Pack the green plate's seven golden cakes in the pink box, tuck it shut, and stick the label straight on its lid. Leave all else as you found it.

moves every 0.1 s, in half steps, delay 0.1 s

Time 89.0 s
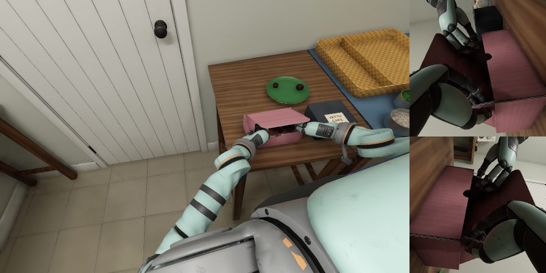C553 R567633357483555581405469501001t512534603i518545604m504548605e663607293 L529633352495555583408530475008t512470604i518450604m503448604e467620252

L502484477t500499500
L504468458498498498500t500507500i500494500m500495500
L505452434493494497500t500514501i500488501m500489501
L494452430487490494500t500519501i500482501m500485501
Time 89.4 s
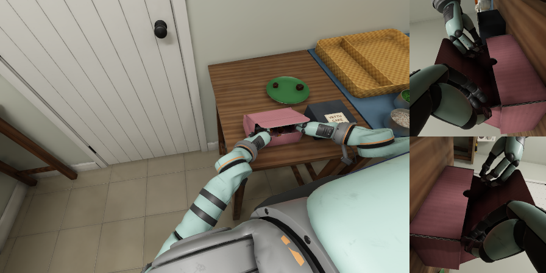C553 R567633357483555581405469501001t513533604i518545604m504548604e663607293 L529630347495556583409531474010t512471604i518449604m503448605e467620248

L477464445478484492500t501521501i500481501m500483501
L463480468472480491500t501521500i500481500m500482500
L453496491472480491500t501519500i500481500m500480500
L449506508470480492500t500515499m500484499
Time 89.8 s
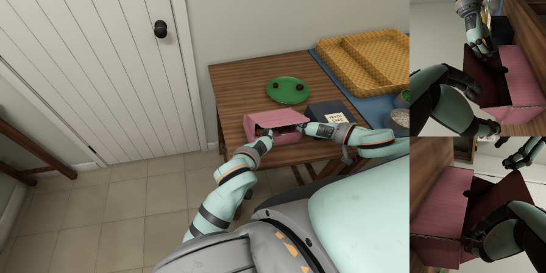C553 R567633357483555581405469501001t513533604i518545604m504548605e663607293 L524623335490569572414530459053t513494605i518427606m503428606e470621238

L449512518470478492500i500492499
L450514526469478490500
L451514532469478490500
L454514537470478492500
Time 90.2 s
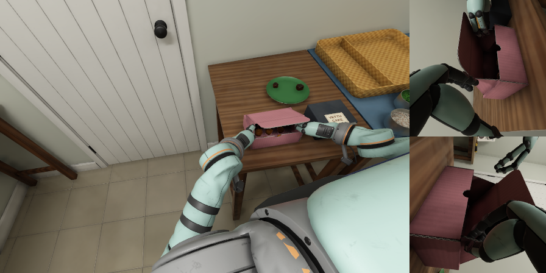C553 R567633357483555581405469501001t513533604i518545604m504548605e663607293 L513626338485584552424524440081t513508604i518413605m503413605e469621244

L459512541472478491500e505498558
L466504543472478491500e509496566
L476498545470480492500e509490576
L489490547470480494500
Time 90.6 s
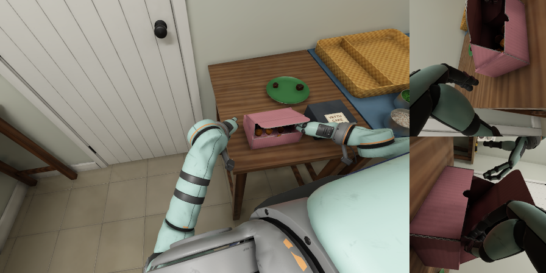C553 R567633357483555581405469501001t513533604i518545604m504548605e663607293 L504629347485595528437513424081t513508604i518413605m503412605e469620257

L499482549472478493500
L514476550472478491500
L530468549472478491500
L544464546472478493500e517454597
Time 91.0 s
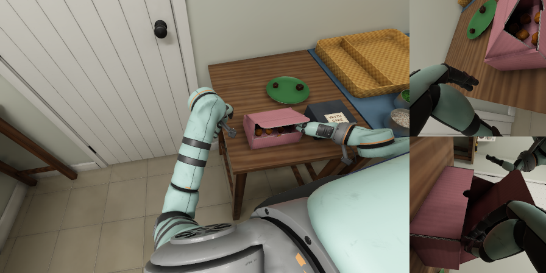C553 R567633357483555581405469501001t513533604i518545604m504548604e663607293 L504627357488599503450497413081t513508604i518413605m503412605e474616277

L554466545472478493500e502438595
L559472539472478493500e503432587
L562478535472478493500e510432580
L561488531472476491500e516434570
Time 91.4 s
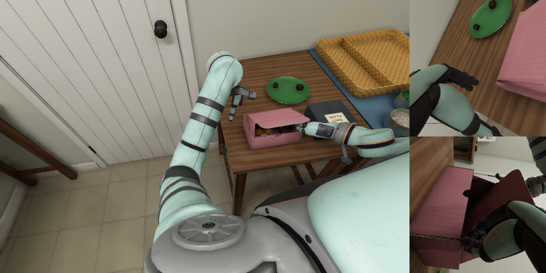C553 R567633357483555581405469501001t513533604i518545604m504548604e663607292 L516620367495598479465478409081t513508604i518413605m503412605e477603298

L560498525472476491500e520436559
L557504521472476491500e526440552
L554510518472476491500e535448544
L552518514474476493500e549460533
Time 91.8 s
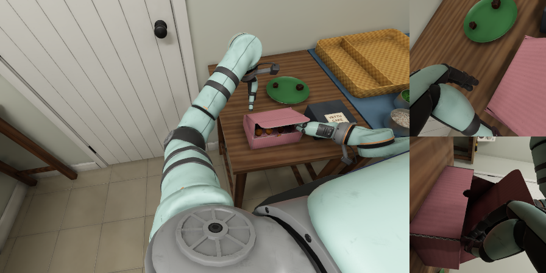C553 R567633357483555581405469501001t513533604i518545604m504548605e663607292 L530620373505590457480459411081t513508604i518413605m503412605e482589312

L549522511474478493500e560472525
L541528500476480492500
L526536487483484495500
L513532481489490498500
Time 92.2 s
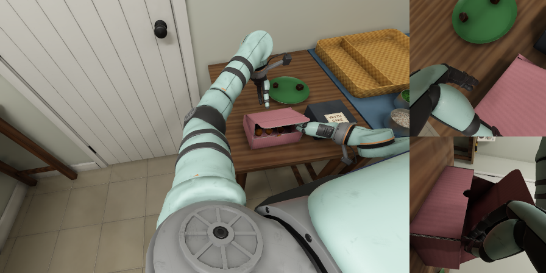C553 R567633357483555581405469501001t513533604i518545604m504548605e663607292 L541625374518578441492441420081t513508604i518413605m503412605e494582317

L504524481
L501514485
hold
hold
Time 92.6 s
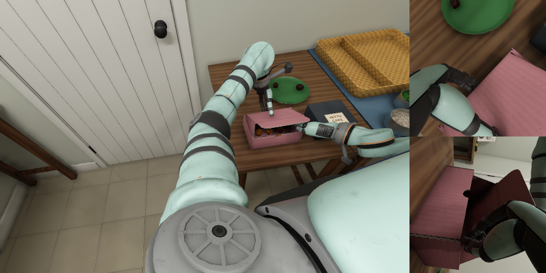C553 R567633357483555581405469501001t513533604i518545604m504548605e663607292 L543631371521575438495437422081t513508604i518413605m503412605e495585316

hold
Rt501501500m500499500
Rt501500500m500499500
Rt500499500i500501500m500501500
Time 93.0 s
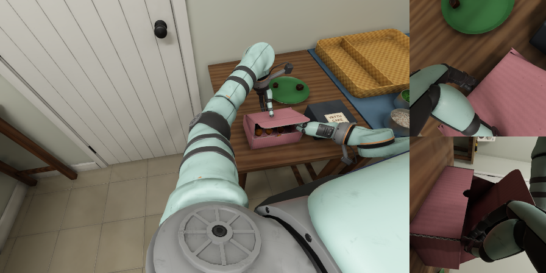C553 R567633357483555581405469501001t513533604i518545604m504549605e663607292 L543631371521575438495437422081t513508604i518413605m503412605e495585316

Rt500498500i500502500m500502500
Rt500498500i500503500m500503500
Rt500497500i500504500m500503500
Rt501497500i500502500
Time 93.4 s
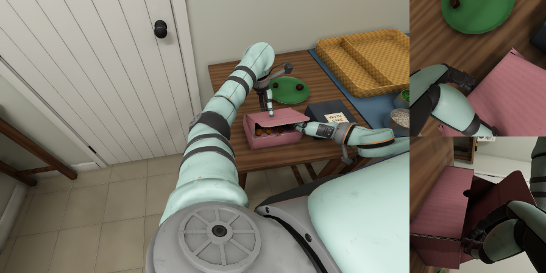C553 R567633357483555581405469501006t512531604i518548604m504551605e663607292 L543631371521575438495437422081t513509604i518413605m503412605e495585316

hold
hold
hold
R500492492
R502484479
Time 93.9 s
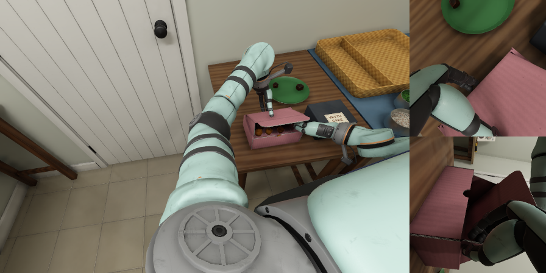C553 R567633357483555581405469501010t513528604i518549604m504552605e663607292 L543631371521575438495437422081t513509604i518413605m503412605e495585316

R504480469496498499500t500497500i500503501m500502500
R506480460487496498500i500504501
R507488462479496498500t499497500i500504501
R507502474471494499500 Lt500501500
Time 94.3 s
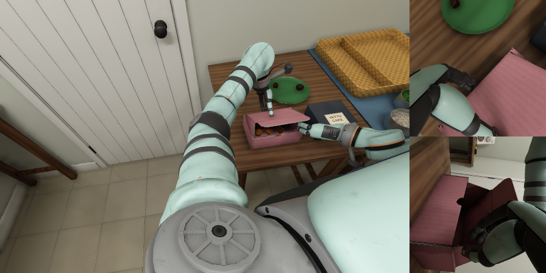C553 R568630351482559578405470501013t513526604i518551605m504554605e666604292 L543631371521575438495437422081t513509604i518413605m503412605e495585316

R507508482467492498500t500499500i500502500
R507512482465490499500t500499500
R507510482465490499500i500501500
R505508483465492499500 Lt500499500
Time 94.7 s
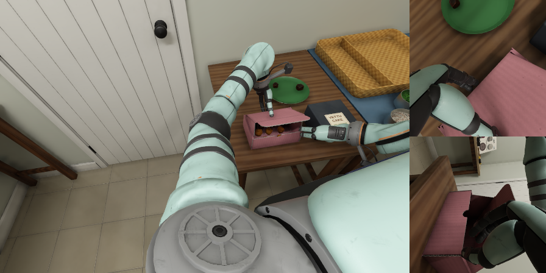C553 R569632346478576561404471503017t513525604i518554605m504554605e671596301 L543631371521575438495437422081t513509604i518413605m503412605e495585316

R502504481465492497500
R500500482465490497500
R498492482467490498500
R494486481467492498500
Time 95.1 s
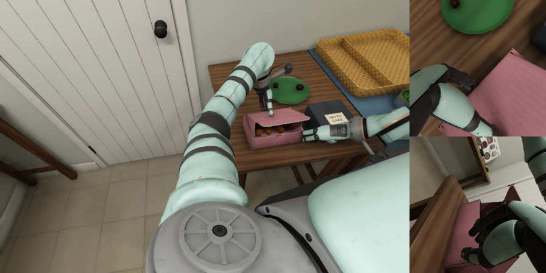C553 R570634341476590537404473504017t513524604i518554605m504554605e673585313 L543631371521575438495437422081t513509604i518413605m503412605e495585316

R492478479465492497500
R488470480465492497500
R484466481465492499500
R480462483465490499500
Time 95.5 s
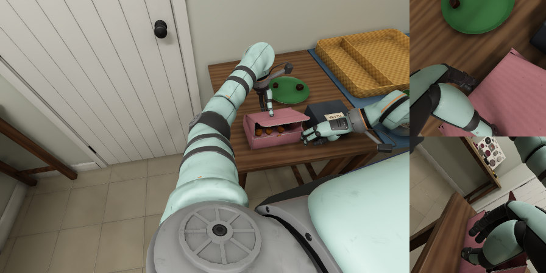C553 R569631336476597511403476505017t513524604i518554605m504554605e671574325 L543631371521575438495437422081t513509604i518413605m503412605e495585316

R479460488465490499500
R478460492465492499500
R479464496465492497500 Lt500499499
R480470502465492497500
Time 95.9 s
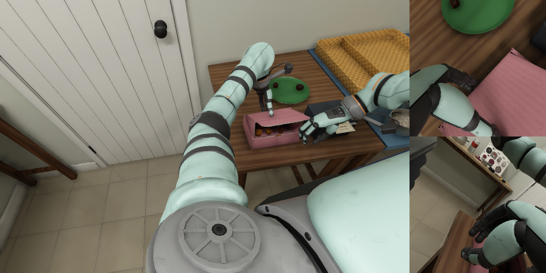C553 R565623333477596483403478505017t513524604i518554605m504554605e666563336 L543631371521575438495437422081t513509603i518413605m503412605e495585316

R479474506465492499500 Lt500500499
R479476508465492499500 Lt500501501
R480476510465492499500
R480480512465492497500 Lt500502500
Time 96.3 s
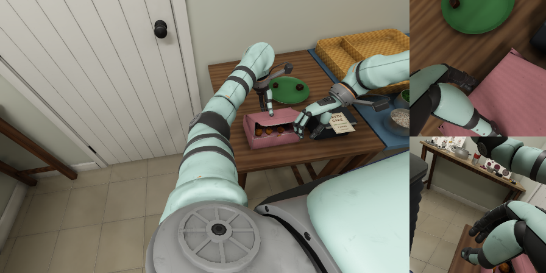C553 R561617335481588458402481504017t513524604i518554605m504554605e660562342 L543631371521575438495437422081t513508603i518413605m503412605e495585316

R484482513467494498500 Lt500500499
R488486511475496499500e476512513
R491490504485498499500e482504512 Lt500499500
Lt500499501
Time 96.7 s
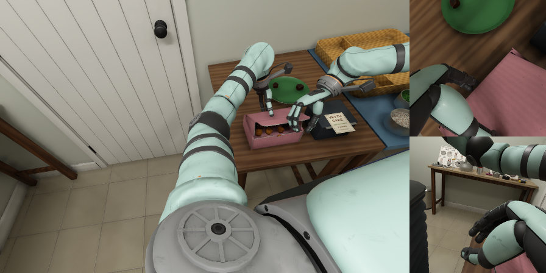C553 R557613338484576437402483504017t513524604i518554605m504554605e654566345 L543631371521575438495437422081t513510603i518413605m503412605e495585316

hold
hold
hold
R498506500
